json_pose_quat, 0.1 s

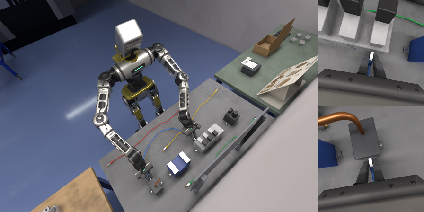R 649 -368 55, 46 0 -89, 0 -100 0, 14. L 649 27 55, 51 0 -86, 0 -100 0, 14. Base. Camera 906 -339 1067, -52 29 -81, 62 78 -12
{"right": {"position": [0.649, -0.368, 0.055], "rotation": [0.002, 0.971, 0.002, 0.238], "gripper": 0.014}, "left": {"position": [0.649, 0.027, 0.055], "rotation": [0.001, -0.965, 0.001, -0.264], "gripper": 0.014}, "base": [0.000, 0.000, 0.000]}

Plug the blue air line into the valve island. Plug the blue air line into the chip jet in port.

{"right": {"position": [0.651, -0.367, 0.056], "rotation": [0.001, 0.969, 0.002, 0.247], "gripper": 0.000}, "left": {"position": [0.650, 0.028, 0.055], "rotation": [0.000, -0.962, 0.002, -0.274], "gripper": 0.000}}
